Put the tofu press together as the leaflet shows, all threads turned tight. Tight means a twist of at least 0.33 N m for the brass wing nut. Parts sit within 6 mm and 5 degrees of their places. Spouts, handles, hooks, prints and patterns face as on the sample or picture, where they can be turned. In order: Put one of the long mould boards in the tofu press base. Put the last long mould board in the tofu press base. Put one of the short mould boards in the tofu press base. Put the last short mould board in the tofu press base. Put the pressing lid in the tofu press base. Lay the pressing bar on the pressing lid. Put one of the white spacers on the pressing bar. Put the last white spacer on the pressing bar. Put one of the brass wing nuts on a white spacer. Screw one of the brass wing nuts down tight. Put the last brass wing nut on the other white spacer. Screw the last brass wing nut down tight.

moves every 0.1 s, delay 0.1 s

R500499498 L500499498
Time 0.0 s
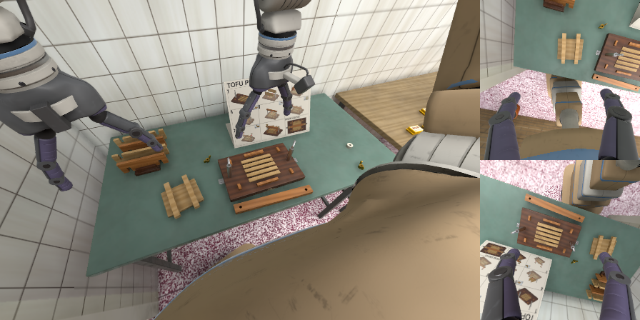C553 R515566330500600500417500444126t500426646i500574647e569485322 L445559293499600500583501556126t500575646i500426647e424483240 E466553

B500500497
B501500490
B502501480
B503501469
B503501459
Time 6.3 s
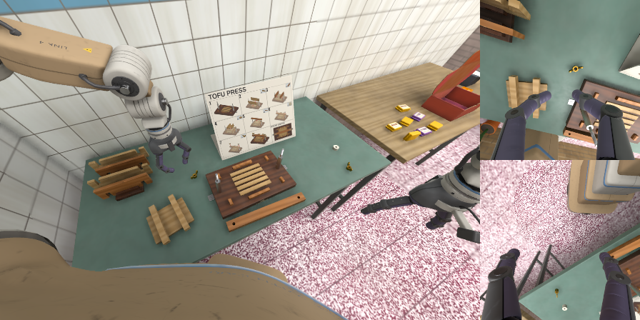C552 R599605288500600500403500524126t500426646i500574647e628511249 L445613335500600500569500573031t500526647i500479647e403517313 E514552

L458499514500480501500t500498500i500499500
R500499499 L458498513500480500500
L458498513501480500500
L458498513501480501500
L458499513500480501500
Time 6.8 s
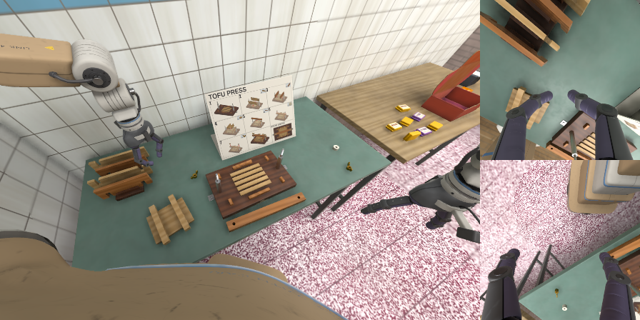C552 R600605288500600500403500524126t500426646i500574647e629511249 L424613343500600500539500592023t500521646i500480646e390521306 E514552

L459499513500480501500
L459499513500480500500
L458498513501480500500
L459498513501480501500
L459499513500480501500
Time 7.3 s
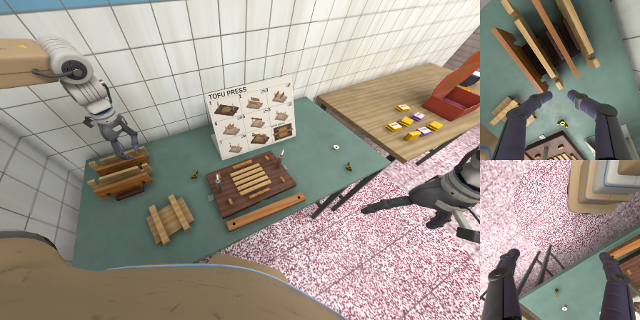C552 R600605288500600500403500524126t500426646i500574647e629511249 L402613350501600500504500600024t500520646i500480646e385524303 E514552

L459499513500480501500
L460499513501481501500
L460503513501481501500
L463509512501482501500
L474518508501487501500
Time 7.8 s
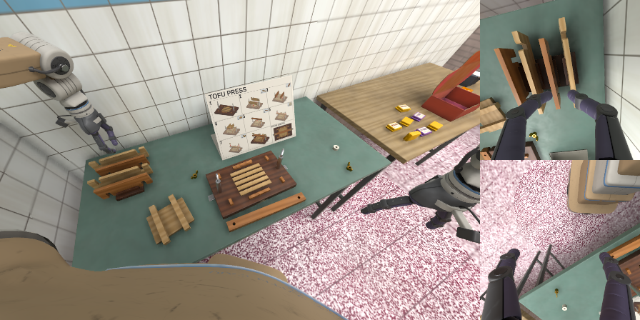C552 R600605288500600500403500524126t500426646i500574647e629511249 L381614357501600499469501595024t500520646i500480647e388527306 E514552

L484525504500492501500
L493519501
L499507500
L501500499
hold
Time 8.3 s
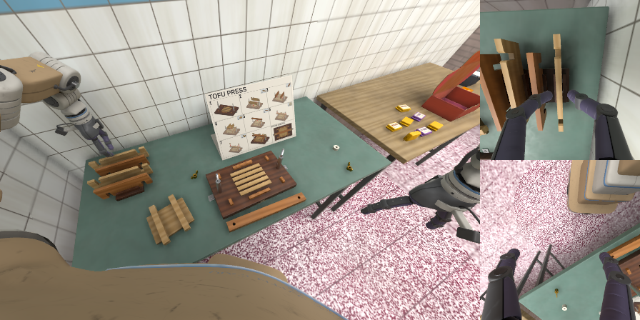C552 R600605288500600500403500524126t500426646i500574647e629511248 L373623360500600499457501590024t500520646i500480647e394536311 E514552

hold
hold
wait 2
R501499497 L502497497
R501498497 L503496496
hold
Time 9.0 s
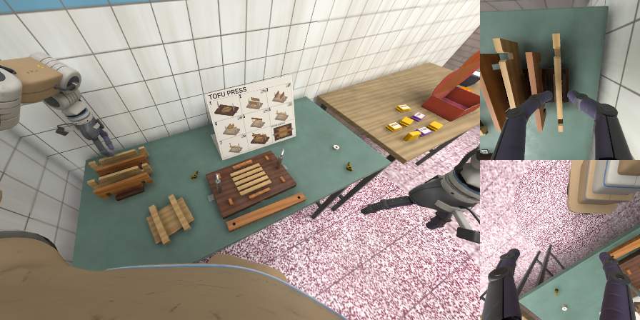C552 R600605287500600500403500524126t500426646i500574647e629511248 L373623360500600499457501590024t500520646i500480647e393536311 E514552

hold
hold
L503501500501500500500
L505505502
L505511501501500500500e508515505
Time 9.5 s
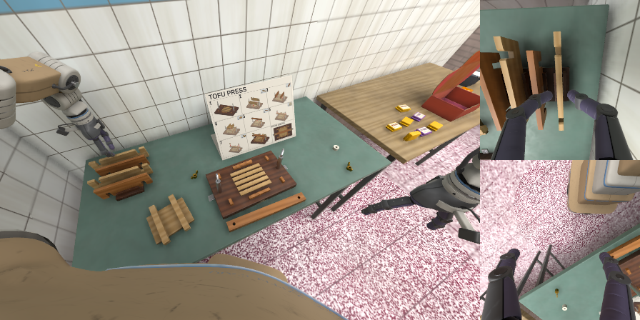C552 R600604287500600500403500524126t500426646i500574647e629511248 L374623360500600500457500590024t500520646i500480647e393536310 E514552

L503517500
L501519498
L501515498
L500508497
L501502498
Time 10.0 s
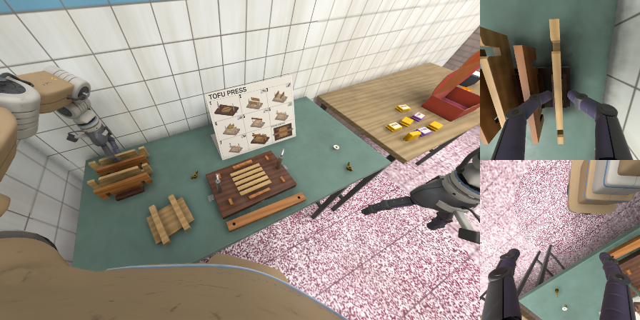C552 R600604287500600500403500524126t500426646i500574647e629511248 L375632361500600500457500590024t500520646i500480647e395543312 E514552

hold
hold
hold
Lt500495500i500505500
hold
Lt500495500i500505500
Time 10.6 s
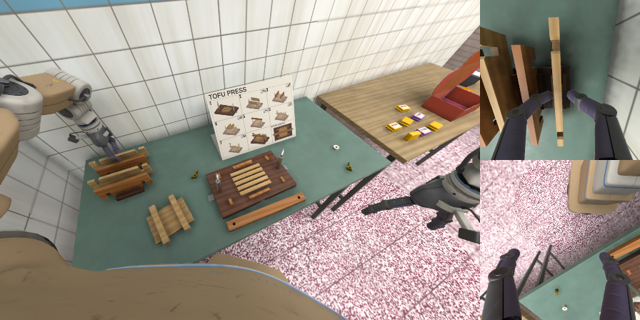C552 R600604287500600500403500524126t500426646i500574647e629511248 L375632361500600501457499590020t500518646i500482647e396543312 E514552

Lt500495500i500505500
Lt500495500i500505500
Lt500495500i500505500
Lt500499500i500501500
Lt500494497i500510496
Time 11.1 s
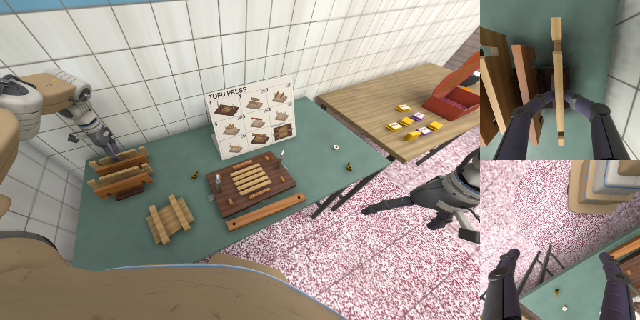C552 R600604287500600500403500524126t500426646i500574647e629511248 L375632361500600501457499590009t500512647i500487647e396543312 E514552

Lt500487493i500520490
Lt500483491i500526486
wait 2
L501492497
L501484498
L501471498
L501459498
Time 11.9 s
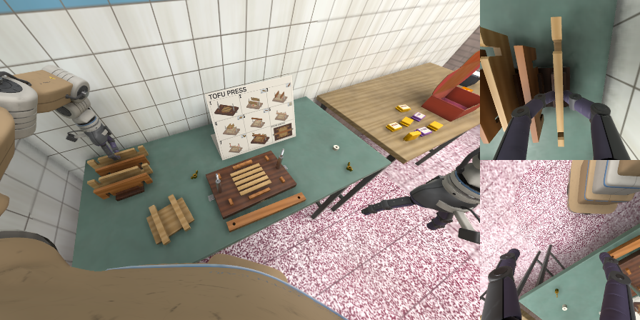C552 R600604287500600500403500524126t500426646i500574647e629511248 L375630361500600501457499590006t500510645i500488646e395541312 E514552

L501454497
L501457497
L502470497
L502484497
L501494497
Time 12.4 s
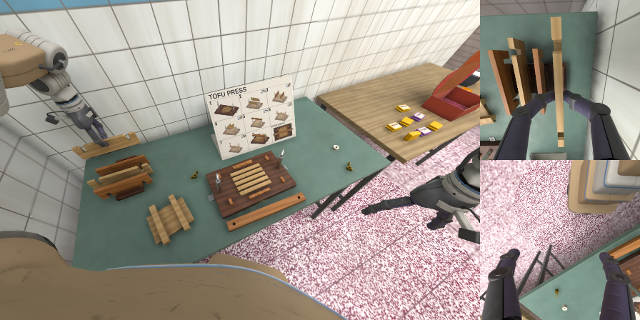C552 R600604287500600500403500524126t500426646i500574647e629511248 L374611361500600501457499590006t500510645i500488646e393530310 E514552

L501497498
hold
hold
hold
B501499500
B505494504
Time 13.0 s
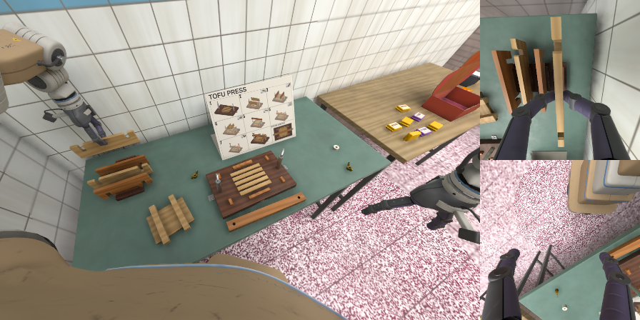C552 R600604287500600500403500524126t500426646i500574647e629511248 L374610361500600501457499590006t500510645i500488646e394530311 E514552

B514485511
L503498498500500500500 B524475520
B532467527
B537461531
B539459532
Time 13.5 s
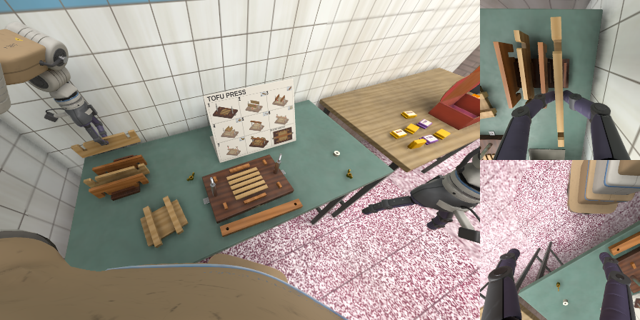C552 R601604288500600500403500524126t500426646i500574647e630511249 L375610362500600501457500590006t500510645i500488646e395530312 E514552

B537462530
B532467527
B524475521
B514485512
hold
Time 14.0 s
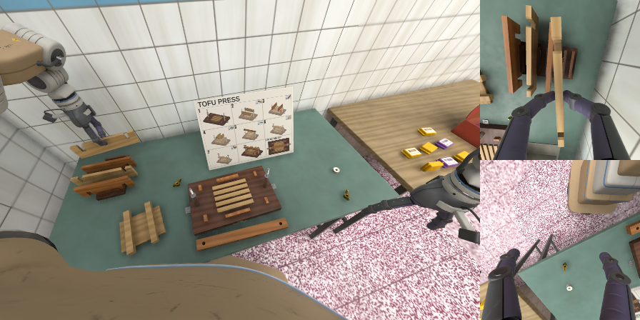C552 R599605287500600500403500524126t500426646i500574647e628511247 L374609361500600500457500590006t500510645i500488646e392530310 E514552

hold
hold
hold
hold
hold
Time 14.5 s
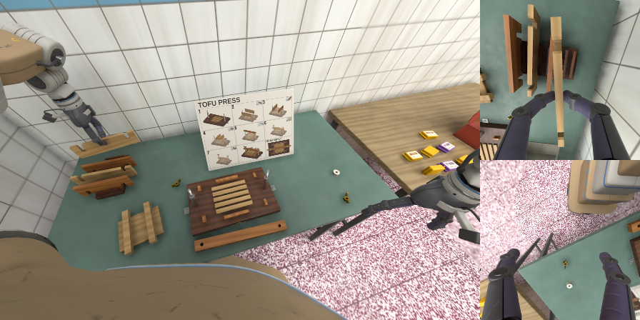C552 R600604287500600500403500524126t500426646i500574647e629511248 L374610361500600501457500590006t500510645i500488646e394530311 E514552

hold
R500499498
hold
hold
L506488497
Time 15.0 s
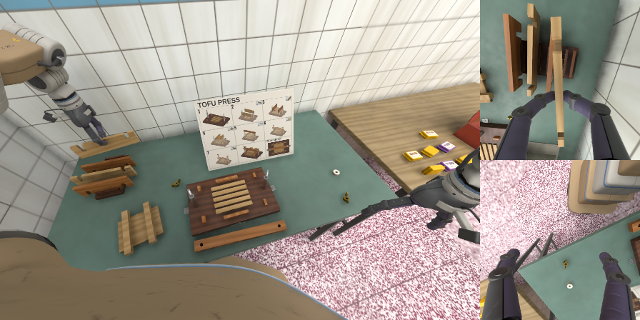C552 R600604287500600500403500524126t500426646i500574647e629511248 L374610361500600501457500590006t500510645i500488646e394530311 E514552

L513480495
L528483491500501500500
L542492488500502500500e485489487
L551497487500502500500e490491490
L554498486500502500500e498490496
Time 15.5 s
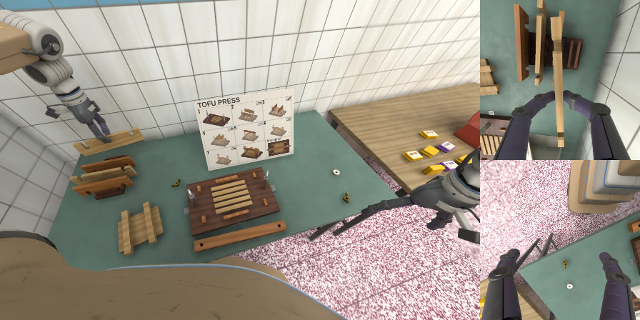C552 R600604287500600500403500524126t500426646i500574647e629511248 L384605359500600501458499591006t500510645i500488646e388525306 E514552

L555498485499502500500e504493501
L556498485499502499500e509495506
L555499486499502499500e514493509
L555499486500502499500e518491511
L554499486499502499500e520493512
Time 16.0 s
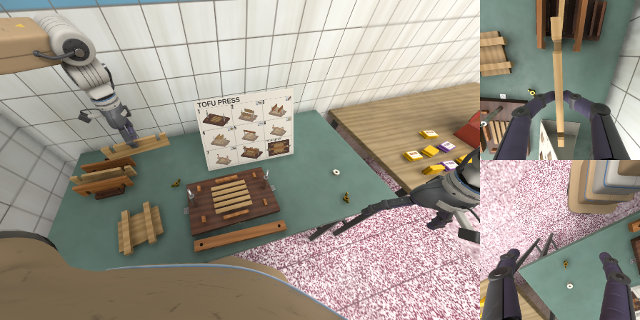C552 R600604287500600500403500524126t500426646i500574647e629511248 L412605353499600501461499592006t500510645i500488646e389521306 E514552

L554498486499502499500e524495514
L554499486499503499500
L554499487e532494515
L553499487500502499500e536491514
L553498486500502500500
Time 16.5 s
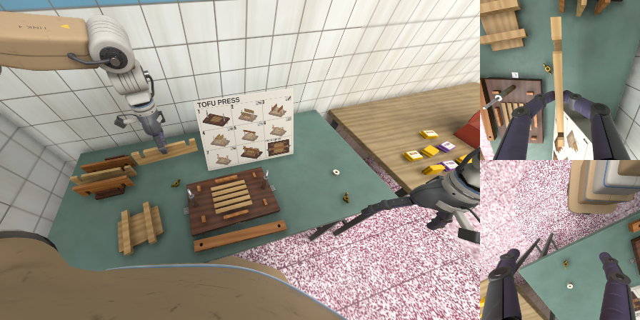C552 R600604287500600500403500524126t500426646i500574647e629511248 L439605346500600500465500594006t500510645i500488646e401517312 E514552

L553498486500502500500
L554499486499502499500
L553501487499502499500
L552505487500502499500
L551515487500502499500
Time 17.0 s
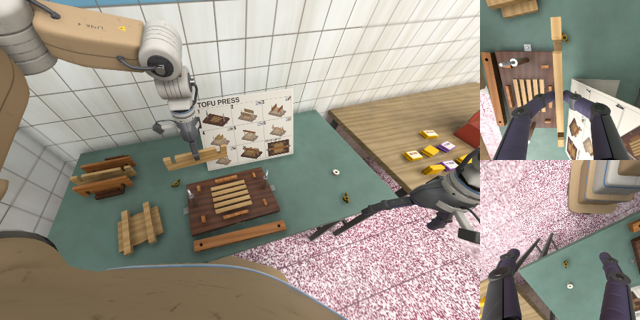C552 R600605287500600500403500524126t500426646i500574647e628511248 L466605340499600500468500595006t500510645i500488646e421516319 E514552

L546526488500502499500e546518505
L534535491e536523504
L520536494501501500500e524524503
L507530497
L500519499
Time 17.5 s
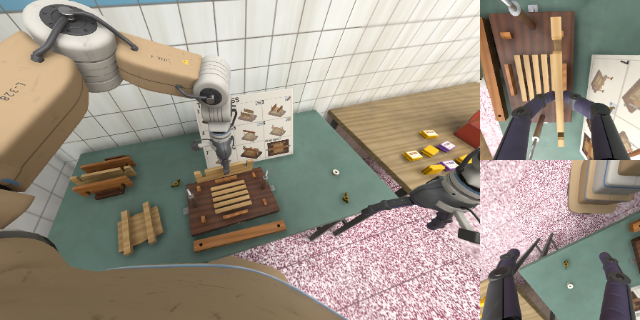C552 R599605287500600500403500524126t500426646i500574647e628511248 L487619335499600500471500596006t500510645i500488646e441525321 E514552

L498509499
L498503499500500499500
hold
hold
L499498499
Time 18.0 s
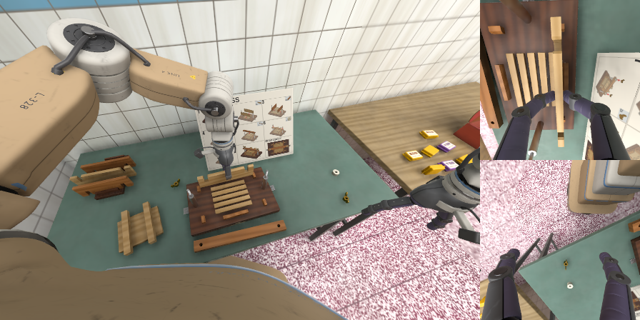C552 R600605287500600500403500524126t500426646i500574647e628511248 L488625335500600500471500596006t500510645i500488646e442529322 E514552

hold
L498498499
L496499499
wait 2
L499498500
hold
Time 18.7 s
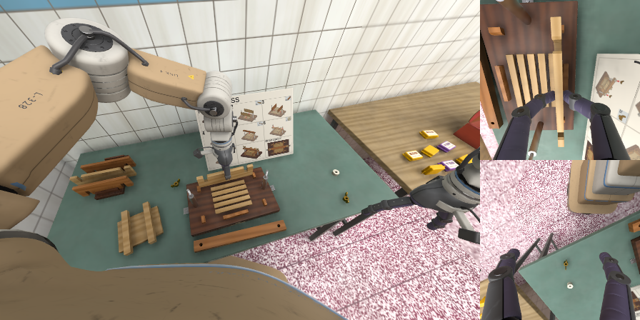C552 R600605287500600500403500524126t500426646i500574647e628511248 L487625335500600500471500596006t500510645i500488646e441529322 E514552

hold
L499500499499501500500
L499502499
L499506499
L499509498
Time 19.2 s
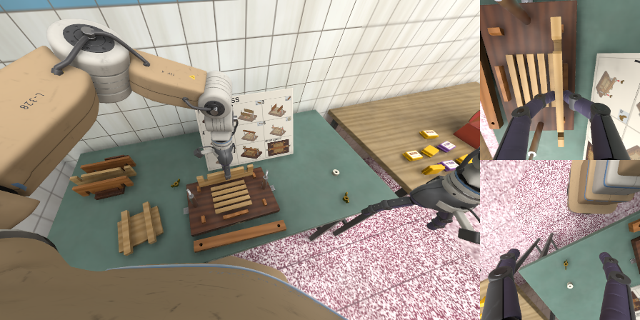C552 R600605287500600500403500524126t500426646i500574647e628511248 L487625336500600499472501596006t500510645i500488646e442529322 E514552

L499511498
L499510499
L499506499
L499502499t500490496i500517492
L498500499t500498499i500504498
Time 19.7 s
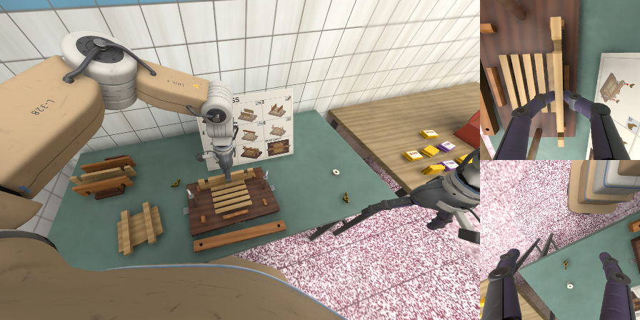C552 R599605287500600500403500524126t500426646i500574647e628511248 L487630335500600499472501596006t500510645i500488646e443533322 E514552

Lt500502500i500499500
Lt500504500i500497500
Lt500507500i500494500
L499499499t500508500i500493500
hold
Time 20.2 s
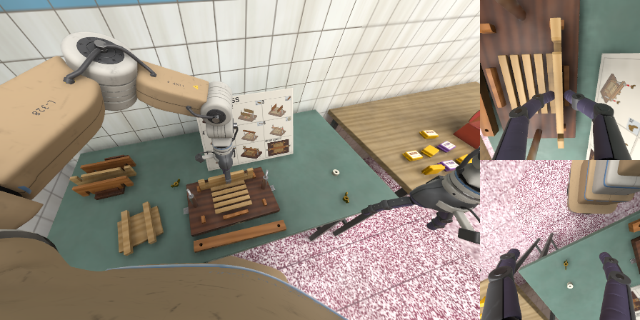C552 R599605287500600500403500524126t500426646i500574647e628511248 L487631335500600499472501596016t500516646i500484646e443533322 E514552

Li500497500
hold
hold
L496491499
L490481500
L475472500
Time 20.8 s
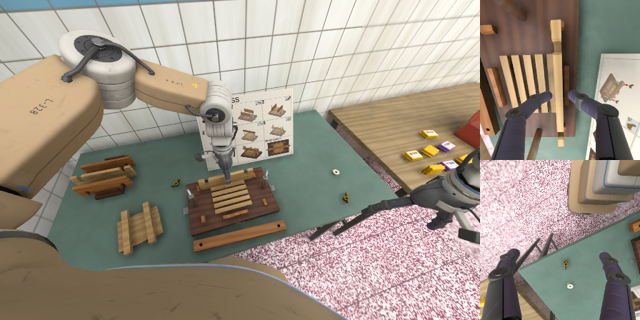C552 R599605287500600500403500524126t500426646i500574647e628511248 L487629335500600499472501596025t500521646i500480646e442532322 E514552

L459469501
L448477501
L445490501
L444498501
L443499501
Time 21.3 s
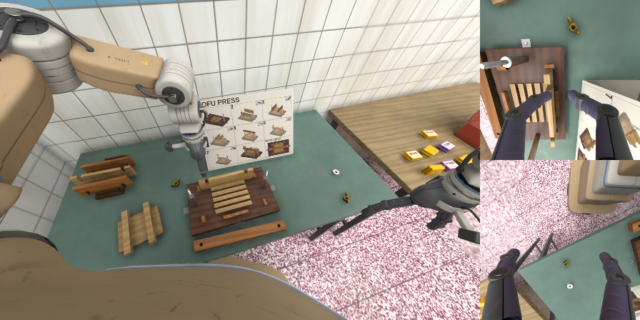C552 R600605287500600500403500524126t500426646i500574647e629511248 L465619336500600499472501596025t500521646i500480646e422524321 E514552

L444499501
L445499500
L444499500
L445499501e464500480
L445499502501501500500e466500478
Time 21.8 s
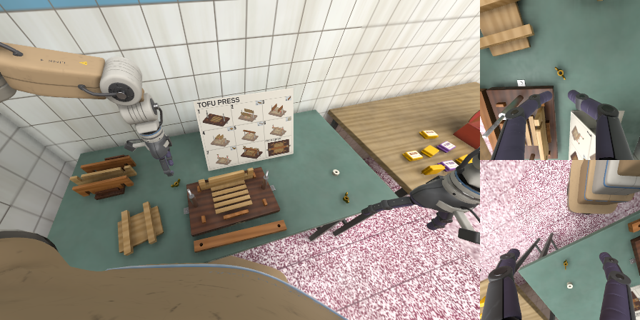C552 R600604287500600500403500524126t500426646i500574647e629511248 L437619337501600499472501596025t500521646i500480646e398525313 E514552

L445499501
L446499500
L446499500
L445499501
L446499501
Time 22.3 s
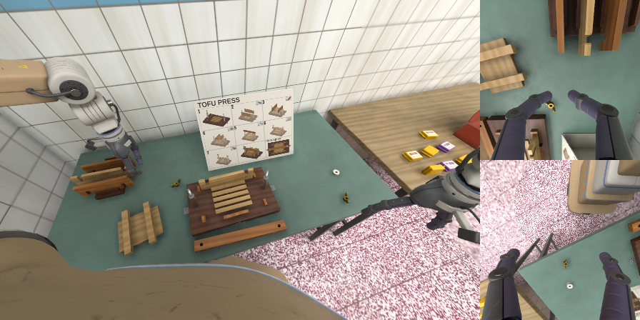C552 R600605287500600500403500524126t500426646i500574647e629511248 L409619338501600499473501596025t500521646i500480646e381527300 E514552

L446499500
L446498500
L445498500
L447499501
L456502501
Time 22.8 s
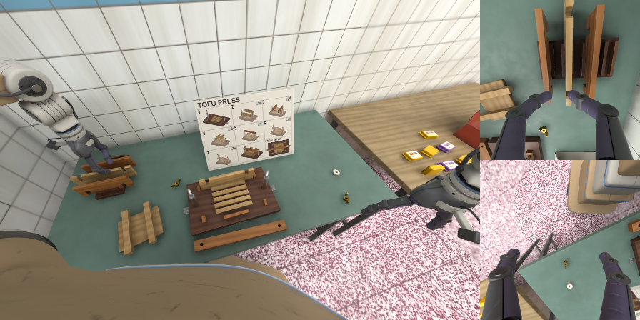C552 R600604287500600500403500524126t500426646i500574647e629511249 L381620339501600499473501596025t500521646i500480646e372531290 E514552

L465505500
L481509500
L494511499
L500507499
L501502499
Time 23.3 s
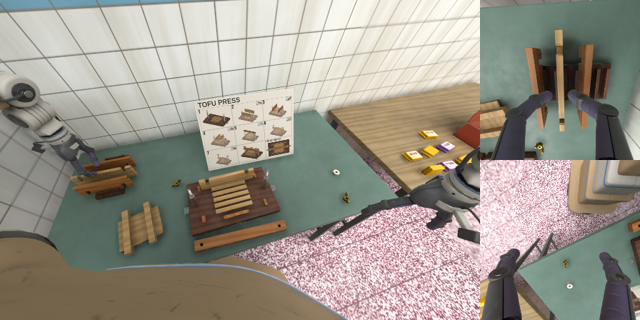C552 R600605287500600500403500524126t500426646i500574647e629511248 L368624339501600499473501596025t500521646i500480646e372533290 E514552

hold
hold
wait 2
L502497499
L503497499
hold
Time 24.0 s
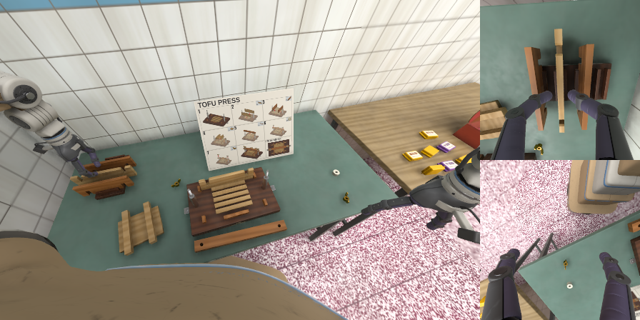C552 R600604287500600500403500524126t500426646i500574647e629511249 L368625339500600500473501596025t500521646i500480646e372533290 E514552

hold
hold
L501501500501501500500e501505502
L502505501e503506503
L501512500e502508505
L501516500
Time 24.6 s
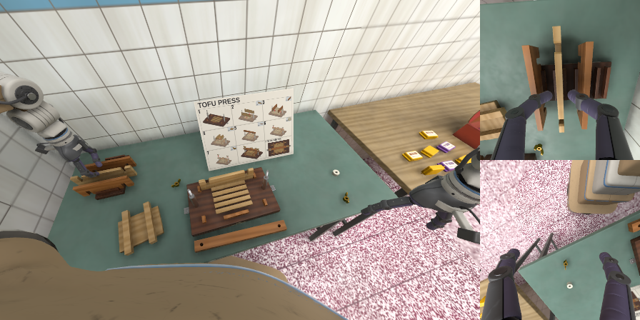C552 R600605287500600500403500524126t500426646i500574647e629511249 L369626340500600500474500596025t500521646i500480646e372535290 E514552

L500515499
L501509499
L501503499
hold
hold
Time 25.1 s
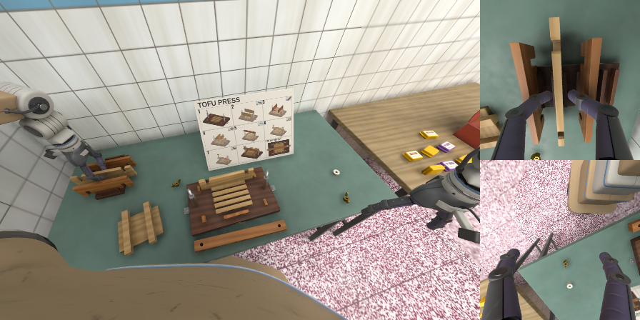C552 R600604287500600500403500524126t500426646i500574647e629511248 L369632340501600500474500596025t500521646i500480646e373537292 E514552

Lt500496500i500504500
hold
Li500504500
Lt500496500i500504500
Lt500496500i500504500
Li500504500
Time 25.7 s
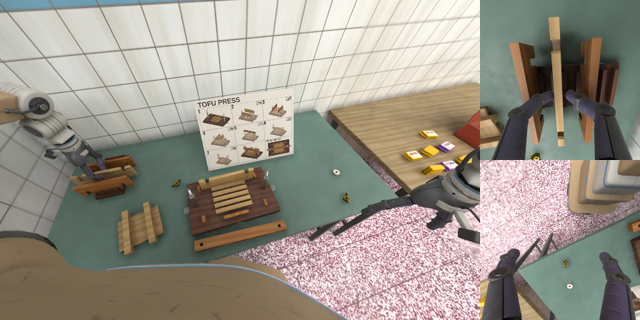C552 R600604287500600500403500524126t500426646i500574647e629511248 L369632340501600500474500596016t500517646i500484646e373537292 E514552

Lt500496500i500504500
Lt500496500i500504500
Lt500501500i500501500
Lt500495498i500510496
Lt500489494i500519490
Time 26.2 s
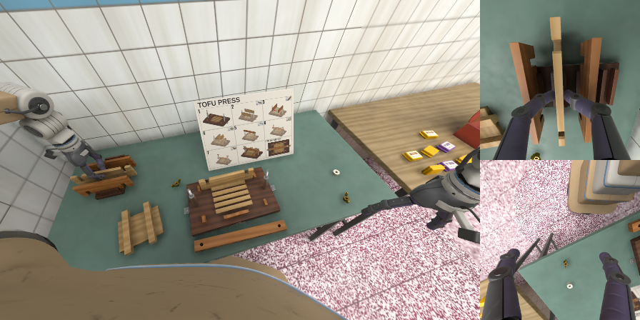C552 R600604287500600500403500524126t500426646i500574647e629511249 L369632340501600500474500596009t500513646i500487647e373537292 E514552

Lt500483492i500524487
hold
hold
L501492498
L503485498
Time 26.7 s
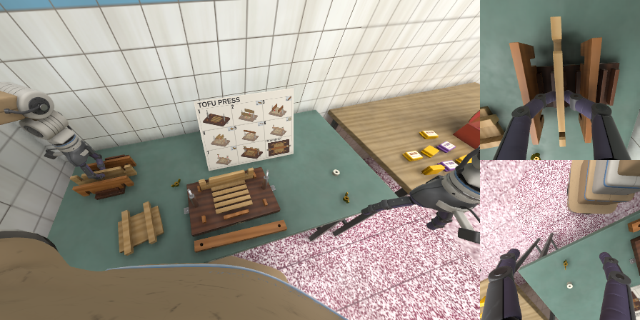C552 R600604287500600500403500524126t500426646i500574647e629511248 L369632340501600500474500596006t500512645i500489645e373537292 E514552

L513471498
L525459497
L536454499
L543456501
L546459505
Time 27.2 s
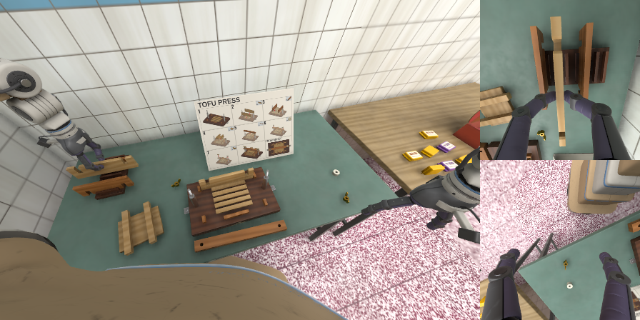C552 R600604287500600500403500524126t500426646i500574647e629511249 L380616340500600501474499596006t500512645i500489645e372533289 E514552

L545461507
L545460508500500500500
L546459509
L546461507
L547464505e531465516
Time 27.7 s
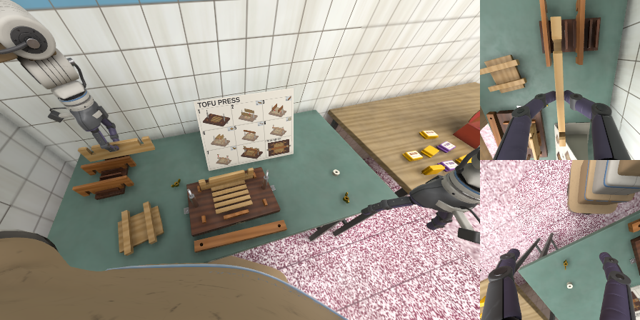C552 R600604287500600500403500524126t500426646i500574647e629511249 L402596344499600502474498596006t500512645i500489645e379520295 E514552

L549474500e531467513
L552484496500500500500e531472512
L553493491e528483513
L551497487e525491513
L551499484e525494513
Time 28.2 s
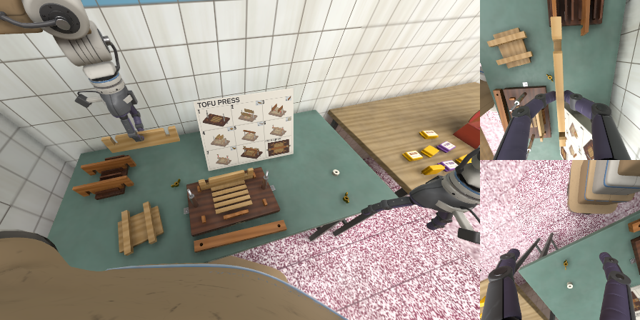C552 R600605287500600500403500524126t500426646i500574647e629511248 L428587343498600501473498596006t500512645i500489645e393505302 E514552

L551499482
L550499479
L549499475
L549499470
L548499467e533493508
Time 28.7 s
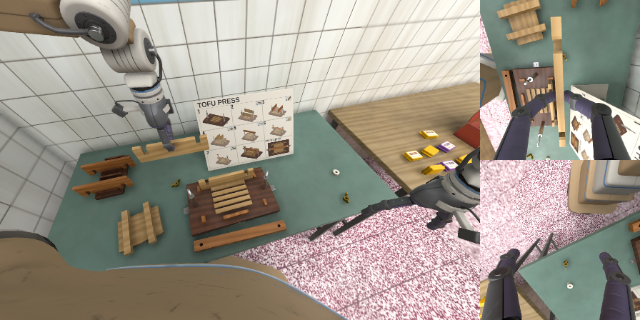C552 R600605287500600500403500524126t500426646i500574647e629511248 L453587333499600501474498596006t500512645i500489645e406502308 E514552

L547500464500500499500
L546503464
L545514465
L542525470500500500500
L540532474
